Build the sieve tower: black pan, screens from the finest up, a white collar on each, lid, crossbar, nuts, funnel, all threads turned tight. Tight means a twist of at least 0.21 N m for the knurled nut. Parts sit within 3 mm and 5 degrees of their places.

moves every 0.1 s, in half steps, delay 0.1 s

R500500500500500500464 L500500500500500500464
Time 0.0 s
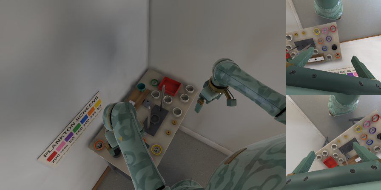C556 R570672351500600500418500443110e620612299 L487663305500600500417500443110e516610239

R500492504503498501500 L496494501501498502500
R496482512503496503500 L488486502503496503500
R491468527507490506500 L478474504508494505500
R487452544513482510500 L465462505513490510500
R485446551516478513500 L461456504516486513500
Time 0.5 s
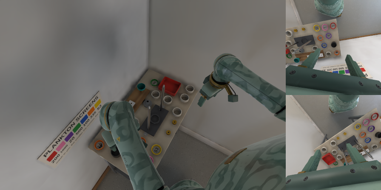C556 R568665357496600505422500437074e621612302 L482658306496600506421500439074e516610238

R487450554517478515500 L460456503517484515500
R486456553517476517500 L461458498517482515500
R483456550517476517500 L460460496517482517500
R481458546515476518500 L460462496517482517500
R481456544514476518500 L463464497515484518500
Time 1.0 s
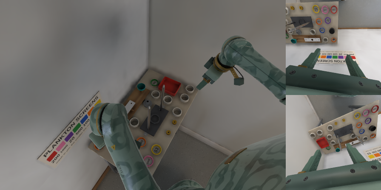C556 R564653371478596518439500421074e627609311 L471646306479596520432500427074e515612233

R480454547512476519500 L463462497515484518500
R480454548512476521500 L460460496514482518500
R480452553512476521500 L458458497514482518500e484500487
R481448555510478520500 L456456498514484518500
R484456547508482516500 L463464497510488513500
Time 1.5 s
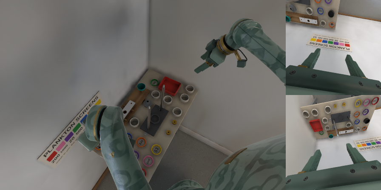C556 R558639385456588520458500409074e629604321 L460635305460587527444500417074e512612229

R488470535506488510500 L473476498505492509500
R495482521 L485486499502496506500
hold
L499498498
hold
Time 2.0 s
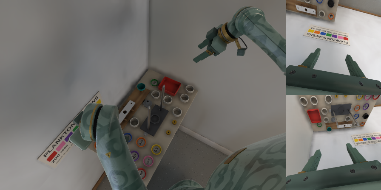C556 R557635391451585520463500407074e629602325 L456632305455585528448500415074e511612230

R499500498
hold
B501499500
B505494501
B511485501
B517476502
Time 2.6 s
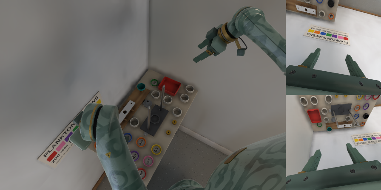C556 R557635392451585520463501407074e630602329 L456632306455585528448500415074e512612233

B521471503
B521471503
B518475502
B513482502
B506492501
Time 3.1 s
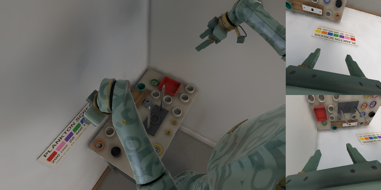C556 R562636410451585519464500407074e635602345 L462632324455585527448500414074e518612249

hold
hold
hold
hold
hold
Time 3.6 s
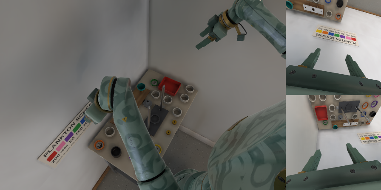C556 R562635410451585520464501407074e635602345 L462632323455585527448500414074e518612249

hold
hold
hold
hold
hold
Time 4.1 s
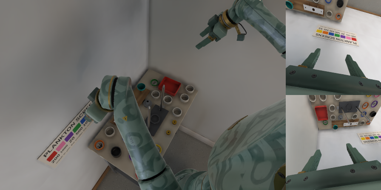C556 R562635410451585519464501407074e635602346 L462632323455585527448500414074e518612249

R501504502 L501502502
R500508500e508504505 L500508500e500508500
R499514498e513510510 L499514498e500518500
R499520498e513516510 L501520497e500524500
R500526500e512522508 L500526500e500528500
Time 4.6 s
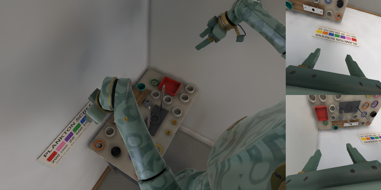C556 R562638410451585519464501407074e637604347 L462634324455585527448500414074e518615249

R500532500e510528509 L500534500e500534500
R500538500e512532508 L500540500e500540500
R502542499e509536507 L500544500e501542497
R501548497e508536505 L499548498e500542496
R499550498e508536503 L501548497e500542496
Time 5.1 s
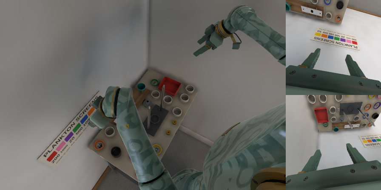C556 R562649410451585519464500407074e640613349 L462645324455585527448500414074e518626249

R500542500e507536506 L502542499e499540498
R500540500e506536504 L500540500e500540500
R500540500e506536504 L500540500e500540500
R500540500e506536504 L500540500e500540500
R502536499e506536504 L500538500e500540500
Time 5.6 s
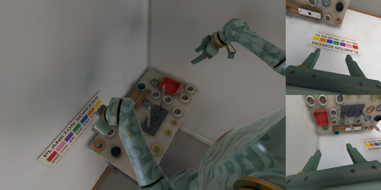C556 R562661410451585520464501407074e641623350 L462658324455585527448500414074e518637248

R501538497e506536504 L500538500e500540500
R499540498e504536505 L502538499e500540500
R500540500e504536505 L502540499e500540500
R500538500e504536505 L500540500e500540500
R500538500e504538505 L499538498e501540502
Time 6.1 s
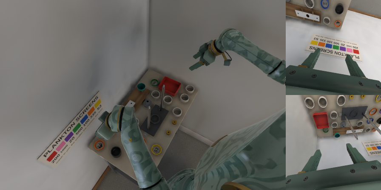C556 R562672410451585520464501407074e643633351 L462669324455585527448500414074e518648248

R500536500e504538505 L499536498e501540502
R501542497e503538503 L502542499e500542500
R501542497e504538505 L500542500e500542500
R500540500e504538505 L500540500e501542502
R500540500e502538506 L500540500e500542500
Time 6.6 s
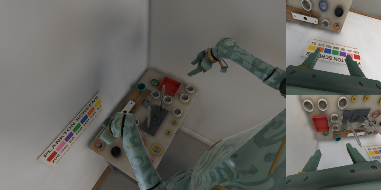C556 R562683410451585520464501407074e644644352 L462680324455585527448500414074e518659249

R500542500e504538505 L500540500e500542500
R500540500e504538505 L499540498e500542500
R500538500e504536505 L499538498e501542502
R500540500e504538505 L502542499e500540500
R499540498e504538505 L502542499e500542500
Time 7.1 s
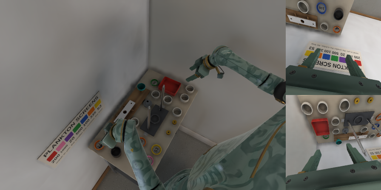C556 R562695410451585520464501407074e645654354 L462691324455585527448500414074e518671248

R501542497e504538505 L500542500e500542500
R502540499e504536505 L500540500e499540503
R500536500e505536507 L500538500e499540503
R500538500e503536507 L499538498e501542502
R500542500e504538505 L499540498e501542502
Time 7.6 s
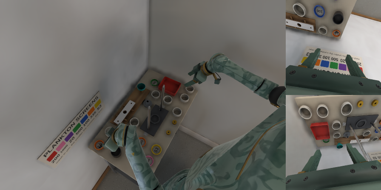C556 R562706410451585520464501407074e646665355 L462702324455585527448500414074e518682249

R500540500e504538505 L502540499e500542500
R502538499e505536507 L502540499e498542501
R502540499e505536507 L499540498e498542501
R499542498e503536507 L500542500e499542503
R499540498e503536507 L500540500e501542502
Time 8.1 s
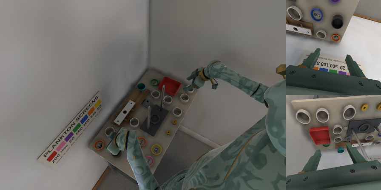C556 R562717410451585520464501407074e647675357 L462714323455585527449500414074e518694249

R500540500e505536507 L500540500e501542502
R500540500e505534509 L500540500e501542502
R500540500e505534509 L500540500e498542501
R500538500e506534510 L499538498e498542501
R500534500e507532512 L499534498e501542504
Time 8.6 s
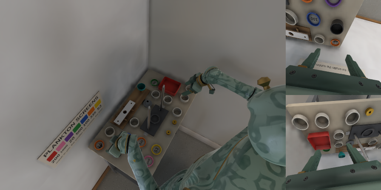C556 R562729410451585520464501407074e649685359 L462725324455585527449500414074e518706249

R500528500e507530512 L502528499e503542507
R499520498e506522510 L502522499e500532506
R502514499e505510509 L500516500e499520503
R502508499e505502507 L500508500e498508501
R501504497e502498506
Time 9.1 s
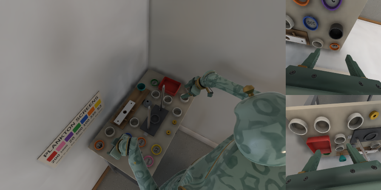C556 R562735410451585520464501407074e651689362 L462731324455585527449500414074e518713250

L500500500
hold
hold
hold
R500508500e504494511 L500508500
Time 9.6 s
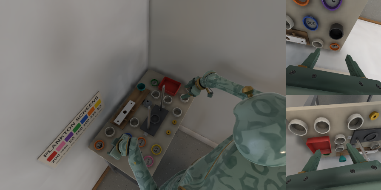C556 R562735410451585520464501407074e651689362 L462731324455585527449500414074e518713250

R499522498e512490525 L500522500e500520500
R500532500e514494531 L500532500e500530500
R500528500e512496530 L500528500e501530502
Re509488522 Le501518502
L501502497
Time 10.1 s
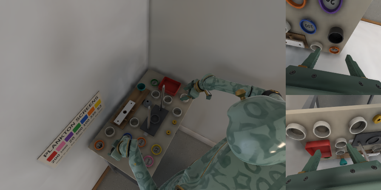C556 R562741410451585520464501407074e654687369 L462738324455585527449500414074e518719250

hold
hold
hold
R492506486498492501500 L500496500
R485512472498482501500 L500494500
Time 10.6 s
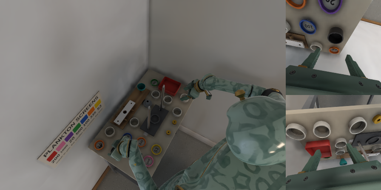C556 R562741409451585518466500406074e654687369 L462737324455585527449500414074e519719250

R478516461498474501500 L500504500
R478518455500468500500 L499518498
R481522456500464500500 L497532499
R485524456500462500500 L497542499
R487526456500462500500 L499544498
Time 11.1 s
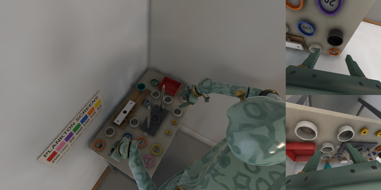C556 R556747398447585502496500400074e651689369 L462743324455585527449500414074e517719247

R488526453500464500500 L500538500
R490522459500472500500 L500526500
R493518466500480500500 L502518499
R498510479500490500500
R501504491500496500500
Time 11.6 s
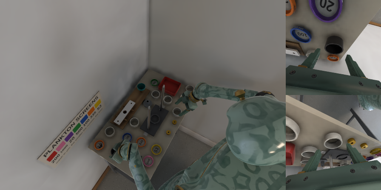C556 R554752388448585490519500402074e649691368 L462750324455585527449500414074e516719245

hold
L500500500
L500502500
L500516500
L503532501e489500489
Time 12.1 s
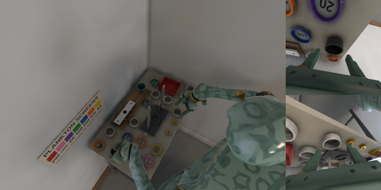C556 R554752388448585489520500402074e649691368 L462752324455585527449500414074e516719244

L502532499
L499524498
L500514500
hold
hold
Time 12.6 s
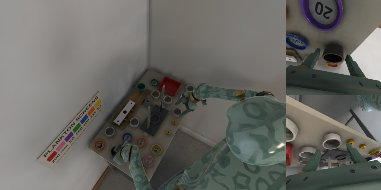C556 R554752388448585489519500402074e649691368 L462757324455585527449500414074e515719243

L500500500500500500478
hold
hold
hold
Le492498497
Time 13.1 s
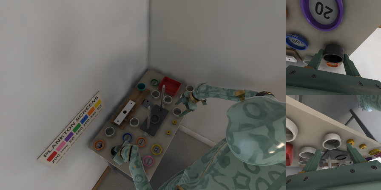C556 R554752388448585489519500402074e649691368 L462757324455585527449500414056e515719243

R500498500 L500498500e464494484
Le432488475
Le417482474
Le415476480
Le414472484
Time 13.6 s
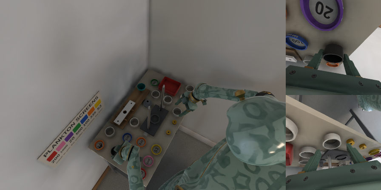C556 R554752388448585489519500402074e649691368 L462757324454585527449500414056e498715238

Le417466490
Le419462497
L500498500e422458503
Le428456509
L500492500e443460509
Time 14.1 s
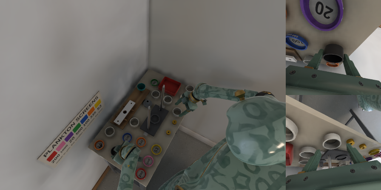C556 R554752388448585489519500402074e649691368 L462757324454585527449500414056e476705238

L502478499500500500500e468476506
L514466503500496500500
L540462514500492500500
L565464524500486500500
L584472529500476500500
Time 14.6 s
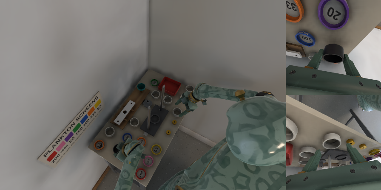C556 R554752388448585489519500402074e649691368 L470749327453585524454500411056e478706243

L597480533500468500500e606556573
L600486536501466502500e620546578
L600486536501470502500e624532572
L598484532500476500500e617516564
L599482534500486500500e602502557
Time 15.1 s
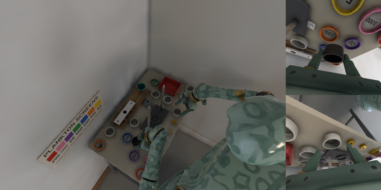C556 R554752388448585489519500402074e649691368 L497745336448585510481500402056e510717262

L597482540500500500500e577494549
L590484549500510500500e547488548
L579492559500520500500e513482555
L562504572499528498500e483476562
L539518588501534497500e458468570
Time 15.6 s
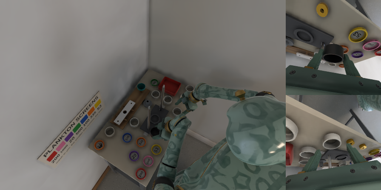C556 R554752388448585490519500402074e649691368 L520742351449584516469499405056e520713277

L514528596501534497500e447458572
L490530596501530497500e447452572
L478522586501522497500e458452563
L475510561
L480502536
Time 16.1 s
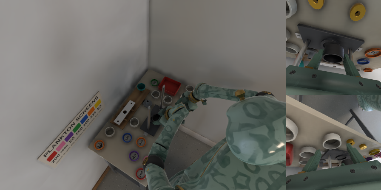C556 R554752388448585489519500402074e649691368 L519748374454585526450499414056e511701295

L489500515502502499500
hold
hold
L499512498
L500524500
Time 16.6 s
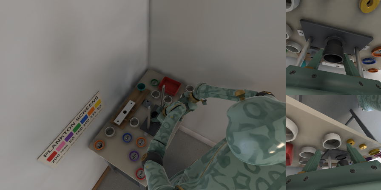C556 R554752388448585489519500402074e649691368 L518749376454585527449500414056e510700296

L500524500
L500518500
hold
hold
hold
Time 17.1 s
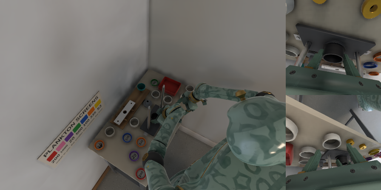C556 R554752388448585489519500402074e649691368 L518753376454585527449500414056e511700297

hold
L497502499500500500516
hold
L500500500
hold
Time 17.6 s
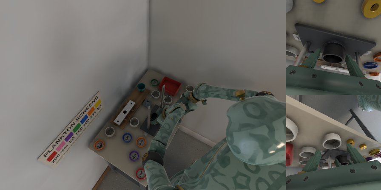C556 R554752388448585489519500402074e649691368 L518754376454585527449500414072e510700296

L502496499
L509486495
L517474489
L527458475500502500500e502514482
L529448459500506500500
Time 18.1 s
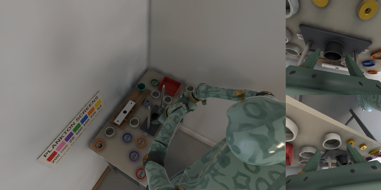C556 R554752388448585489519500402074e649691368 L521748373455585528448500414072e511702294

L511450440500506500500
L494462423498506501500
L473482414498508501500
L460498413498508501500e457532416
L450512414e447522418
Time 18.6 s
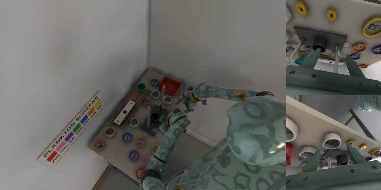C556 R554752388448585489519500402074e649691368 L518740353457585531442501419072e505712276

L445524419e443512419
L441536426500496500500e440502423
L436542435500494500500e438494430
L430540441498492501500e439486438
R500500500 L424532444498492501500e440480440
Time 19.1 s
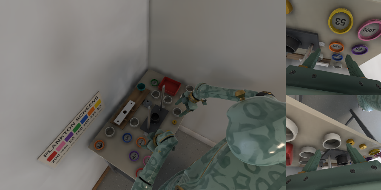C556 R554752388448585489519500402074e649691368 L501749334456585529445500417072e489712256

L429524438500492500500e445476436
L440518435500494500500e453474435
L463516450e469480452
L482516464e481488469
L495510482e494494485
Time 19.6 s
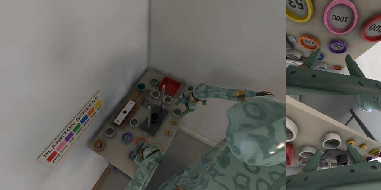C556 R554752388448585489519500402074e649691368 L488755320455585528448500415072e477706241

Le499498496
hold
hold
L499512498
L499524498
L499522498
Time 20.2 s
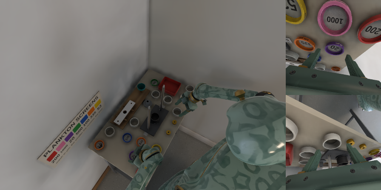C556 R554752388448585489519500402074e649691368 L487757319455585527448500414072e477706241

L500516500
L502510499
hold
hold
L500500500500498500480
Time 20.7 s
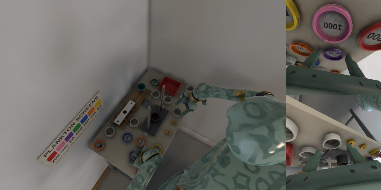C556 R554752388448585489519500402074e649691368 L487760319455585527448500415072e478706241

hold
hold
hold
L500496500500502500495
L503484503
L509470507
